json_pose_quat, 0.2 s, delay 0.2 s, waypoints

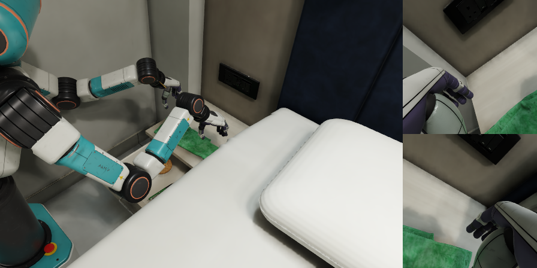R 711 -230 217, 0 0 -100, 96 -28 0, 59, tips 15 10 122, 21 85 123, 4 85 123, -12 86 119, -28 86 105. L 707 -15 257, 3 0 -100, -99 -11 -3, 59, tips 15 -10 122, 21 -85 123, 4 -85 123, -13 -86 120, -27 -87 105. Camera 28 -778 1035, 55 48 -69, 69 -73 4
{"right": {"position": [0.711, -0.230, 0.217], "rotation": [0.000, -0.801, -0.599, 0.000], "gripper": 0.059, "thumb": [0.015, 0.010, 0.122], "index": [0.021, 0.085, 0.123], "middle": [0.004, 0.085, 0.123], "ring": [-0.012, 0.086, 0.119], "little": [-0.028, 0.086, 0.105]}, "left": {"position": [0.707, -0.015, 0.257], "rotation": [0.008, -0.745, 0.667, -0.010], "gripper": 0.059, "thumb": [0.015, -0.010, 0.122], "index": [0.021, -0.085, 0.123], "middle": [0.004, -0.085, 0.123], "ring": [-0.013, -0.086, 0.120], "little": [-0.027, -0.087, 0.105]}}

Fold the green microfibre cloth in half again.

{"right": {"position": [0.710, -0.222, 0.212], "rotation": [0.000, -0.853, -0.522, 0.000], "index": [0.021, 0.084, 0.123], "little": [-0.028, 0.086, 0.106]}, "left": {"position": [0.747, -0.004, 0.343], "rotation": [0.032, -0.730, 0.682, -0.030], "gripper": 0.060, "middle": [0.004, -0.084, 0.123]}}
